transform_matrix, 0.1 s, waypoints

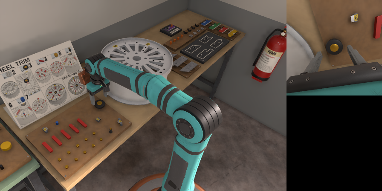R 616 -5 57, 0 0 -100, -10 99 0, 74. Base. Camera -105 459 919, 48 -53 -70, -69 -72 8
matrix: -0.995 -0.101 0.004 0.616 -0.101 0.995 -0.003 -0.005 -0.004 -0.003 -1.000 0.057; gripper: 0.074
base: 0.000 0.000 0.000

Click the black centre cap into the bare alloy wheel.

matrix: -0.995 -0.101 0.001 0.616 -0.101 0.995 -0.001 -0.004 -0.001 -0.001 -1.000 0.049; gripper: 0.073
base: 0.001 -0.001 0.000
